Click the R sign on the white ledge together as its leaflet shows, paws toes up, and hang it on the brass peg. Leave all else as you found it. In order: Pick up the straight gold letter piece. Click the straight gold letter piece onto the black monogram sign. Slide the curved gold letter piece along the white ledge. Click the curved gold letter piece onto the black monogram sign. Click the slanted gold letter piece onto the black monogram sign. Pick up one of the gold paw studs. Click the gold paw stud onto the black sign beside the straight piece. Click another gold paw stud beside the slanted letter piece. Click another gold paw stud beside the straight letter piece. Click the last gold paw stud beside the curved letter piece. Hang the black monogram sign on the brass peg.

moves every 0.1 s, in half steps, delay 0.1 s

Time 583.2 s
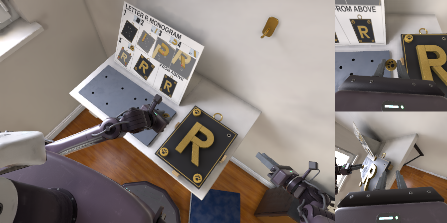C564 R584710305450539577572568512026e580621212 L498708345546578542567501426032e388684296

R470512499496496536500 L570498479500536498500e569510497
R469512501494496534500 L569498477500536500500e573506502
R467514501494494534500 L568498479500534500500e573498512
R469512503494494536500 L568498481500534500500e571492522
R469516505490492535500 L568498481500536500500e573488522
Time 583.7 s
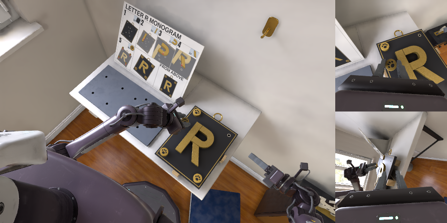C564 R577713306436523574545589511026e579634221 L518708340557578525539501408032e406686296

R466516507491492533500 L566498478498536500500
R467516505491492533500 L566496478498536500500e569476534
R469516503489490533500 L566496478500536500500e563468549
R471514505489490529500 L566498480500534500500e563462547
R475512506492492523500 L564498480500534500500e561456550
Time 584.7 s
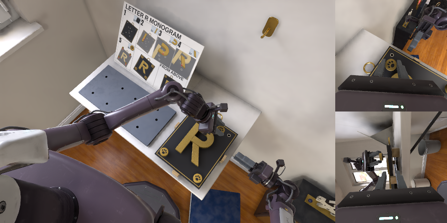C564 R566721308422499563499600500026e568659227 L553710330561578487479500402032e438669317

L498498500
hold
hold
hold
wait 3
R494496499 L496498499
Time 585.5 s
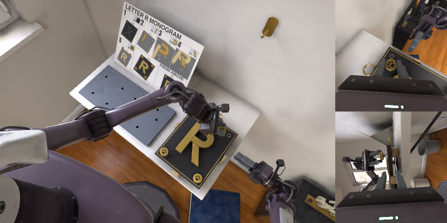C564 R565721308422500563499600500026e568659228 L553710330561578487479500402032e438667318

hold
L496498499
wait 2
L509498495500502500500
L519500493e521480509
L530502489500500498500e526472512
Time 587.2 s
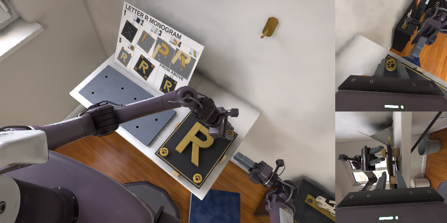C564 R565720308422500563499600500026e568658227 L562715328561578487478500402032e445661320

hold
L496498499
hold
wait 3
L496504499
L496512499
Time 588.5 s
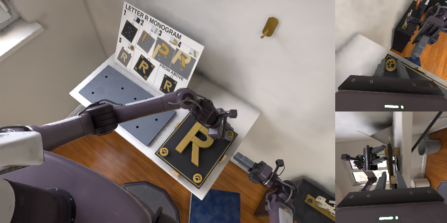C564 R565720308422500563500600500026e568658228 L562716328563577487478501402032e445660321

L496526501499500504500
L496518501
L496506501
L496498499
L496492499
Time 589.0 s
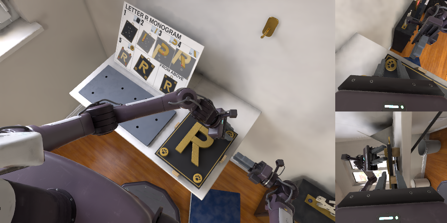C564 R565721308422500563499600500026e568659228 L562717328562577486478500402032e445660321

L496490499
hold
hold
hold
L496494497
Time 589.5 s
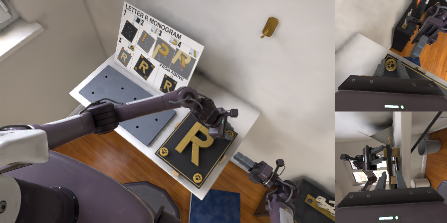C564 R565720308422500563499600500026e568658227 L562716328561578486478500402032e445660322

hold
hold
hold
L496500499
L496502499500500500514
hold
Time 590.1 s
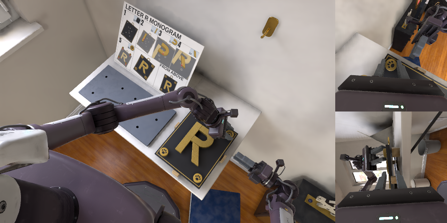C564 R565720308422500563499600500026e568658227 L562716328561578486478500402032e445660322

hold
hold
hold
L496500499
R496496501 L496496499
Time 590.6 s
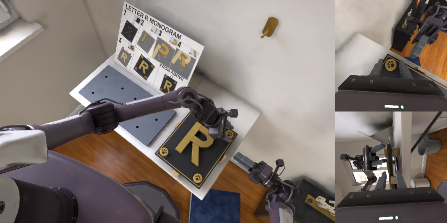C564 R565720308422500563499600500026e568658227 L562716328561578486478500402046e445660322

R482496511 L492474499
R466498523500500498500 L484452501
R457498529 L452450510500494500500
R454498533 L419462521500486500540
R454496535 L400478526500482498540e409542509
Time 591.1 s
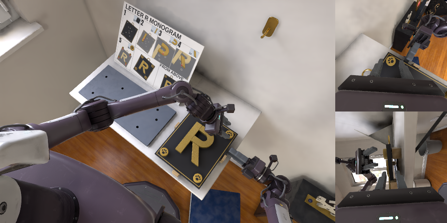C564 R558721313422500563500600500026e569657229 L555707330562578489482500402046e440661325

R456496533 L395490525498482498540e405542501
R463498526 L394496527498480498540e403532498
R470500519500500500474 L394496527500480500540e403524496
R482498511 L392494527500480500540e404518492
R491498505 L392494527500480498529e405512488
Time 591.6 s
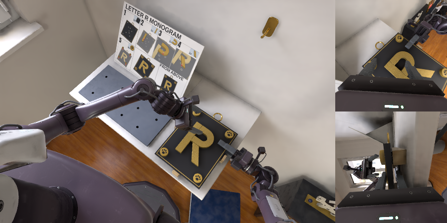C564 R549720321422500563500600500026e570655233 L527704337564577501500501400086e412671325

L392496527498480498500e403504486
L392496527498482500500e404496482
L394496529500482500500
L394496527500480498500
L394496527500480498500
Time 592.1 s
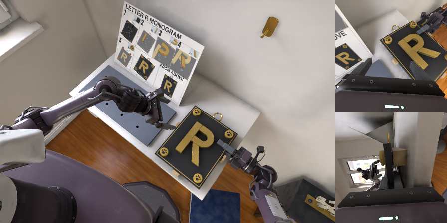C564 R548720321422500563500600500012e570656234 L498703346564576513519500402110e385671321

R496496497 L400494526500482498500
R496482497 L421496522500486500500
R498466500 L445496513500490500500e458480483
R498458502 L471498505
R496460499
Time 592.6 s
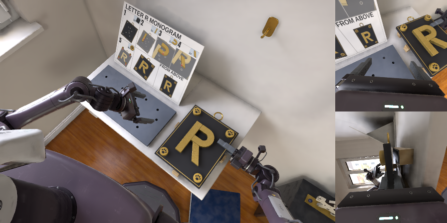C564 R548717321422502563502600499012e573651233 L477702351563575521532500405110e363663314

R496474499
hold
hold
R501470504508500499500
R506444511515502492500
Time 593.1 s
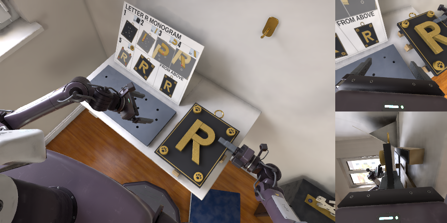C564 R548713322422501563502600500012e575648232 L477702351562575521532500405110e362663314

R511424518523502485500
R513414520527502482500
R515410523529502483500
R515412523527502482500
R514420525527504482500
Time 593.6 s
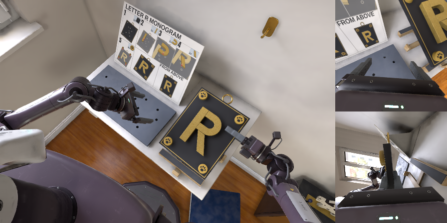C564 R553692327424501565521595523012e580634229 L477702351562575521532500405110e362663314

R516426525530504481500
R516432525528502480500e505476505
R518434525527502482500e507478509
R518440527527504482500
R518446527527504482500
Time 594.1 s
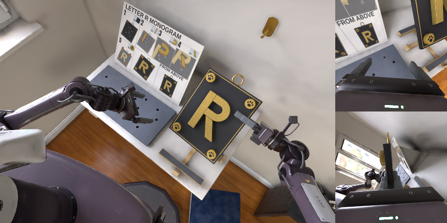C564 R558675335426501567541580545012e582624227 L477702351562575521532500405110e362663314

R518448527529504483500
R520450528528504480500
R520452528528504480500
R518452527528502480500
R518454527528502480500
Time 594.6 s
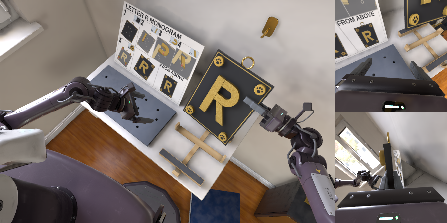C564 R565662343428499570558555560012e583621230 L477702351562575521532500405110e362663314

R517454529528504478500
R518456527526506478500
R516454525526504480500
R513462520521502485500
R508474513516502490500
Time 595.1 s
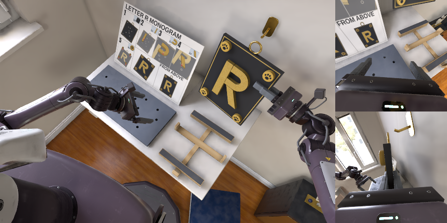C564 R571652351430499572569525568012e583619234 L477702351562575521532500405110e362663314

R503482507509502495500
hold
R496492497504500503500
hold
R494496499502500500500
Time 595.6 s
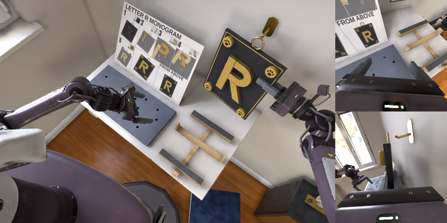C564 R572650352431498572571519568012e583618235 L477702351562575521532500405110e362663314

R494494499
hold
hold
R496494497
hold
R501494504
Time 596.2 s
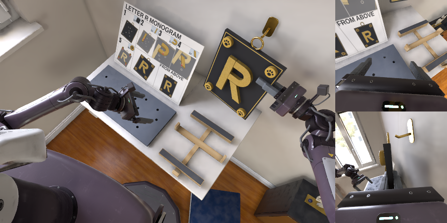C564 R572650352431499572571518568012e583618235 L477702351562575521532500405110e362663314

R509496518502504500500
R516496527502506500500
R520494528502506502500
R516496525
R513500520502504502500
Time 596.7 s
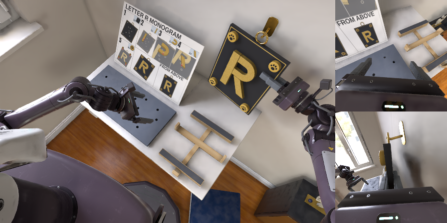C564 R577650358433500575573518566012e583620240 L477702351562575521532500405110e362663314

R508504513502504502500
R501510504
R496508499
hold
hold
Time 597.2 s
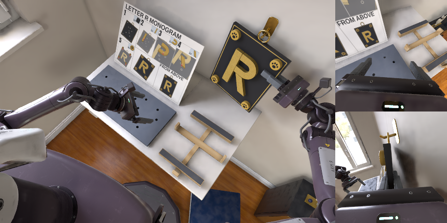C564 R579652361435499576574518564012e582623244 L477702351563575521532500405110e362663314

hold
hold
hold
R497502495498500498512
hold
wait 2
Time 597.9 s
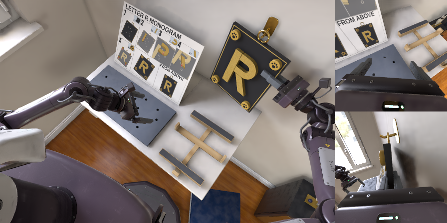C564 R579652361435500576575518564012e582623244 L477702351563575521532500405110e362663314

R498500498
R496496499500498500500
R500496498502502498500
R509496495505510495500
R517496493506516491500
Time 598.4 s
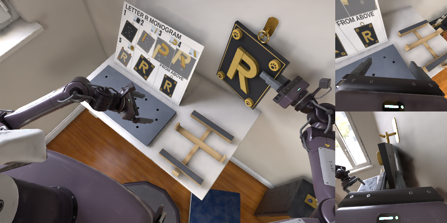C564 R579653361435500576575518564024e582623244 L477702351562575521532500405110e362663314

R522498491506520491500
R523498494508522491500
R523500496506522489500
R523498498506520491500 L498498500
R521498497503520492500
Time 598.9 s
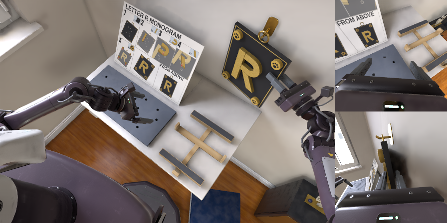C564 R586653360450500587587507549024e583619237 L477702351562575521532500405110e362663314

R521498497503522492500
R521496497503522492500
R522496491503516494500
R519498483501510496500
R519500473
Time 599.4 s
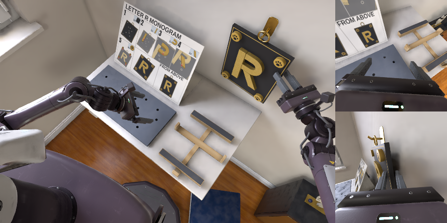C564 R592653359467499594594500533024e583617231 L477702351563575521532500405110e362663314

R513496468
R506496452500500500540
R497496431500502500540
R490496411502502500540
R486496400502502500540
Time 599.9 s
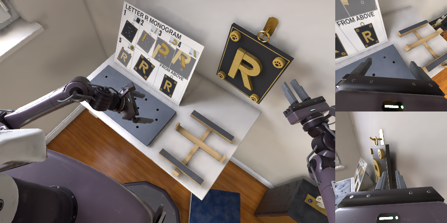C564 R596653348470500595595499530024e582616220 L477702351562575521532500405110e362663314

R486498398500502500540
R486498400500502500540
R486498413500500500540
R488498435500500500540
R494496463500500500540
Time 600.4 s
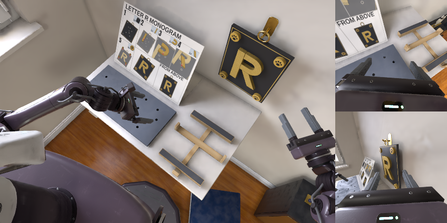C564 R593653321473499596596500527065e574615195 L477702351562575521532500405110e362663314

R496498485500500500531
hold
hold
hold
hold
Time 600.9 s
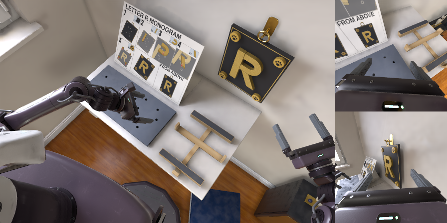C564 R592653316473499596596500527110e571615191 L477702351562575521532500405110e362663314

hold
hold
hold
hold
hold
